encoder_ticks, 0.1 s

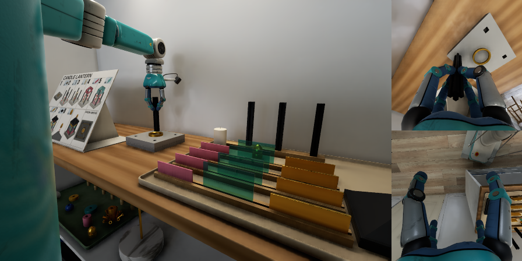R joints 107 78 -68 120 121 -99 10, 354 -247 1051, 0 0 -100, 50 86 0, 126, tips 0 -73 123, 72 0 123, 0 72 123, -72 0 123. L joints 84 86 -90 42 -72 88 -101, 446 711 927, 1 4 -100, 27 -96 -3, 10, tips 0 12 122, 12 0 122, 0 -12 123, -12 0 122. Torso joints 341. Base. Head 51 12. Camera 136 73 985, 61 76 -21, 78 -63 0
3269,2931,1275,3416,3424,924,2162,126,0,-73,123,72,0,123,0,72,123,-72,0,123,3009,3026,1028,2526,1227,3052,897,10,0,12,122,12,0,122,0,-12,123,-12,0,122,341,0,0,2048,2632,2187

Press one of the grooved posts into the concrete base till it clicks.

3268,2931,1275,3416,3423,925,2162,126,0,-73,123,72,0,123,0,72,123,-72,0,123,3013,3025,1028,2523,1224,3056,896,12,0,14,122,14,0,122,0,-14,123,-14,0,122,341,0,0,2048,2631,2187
